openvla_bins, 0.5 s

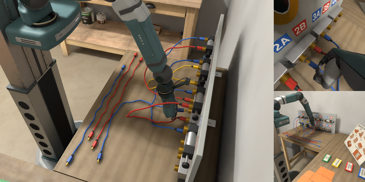R 173 89 1075, 39 21 90, -17 97 -15, 0, tips 18 35 107, 19 50 108, 6 45 62. Base. Camera 874, 0 -71 -71

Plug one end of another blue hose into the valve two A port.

132 129 126 128 128 128 0 128 128 128 128 128 128 128 128 128 128 128 128
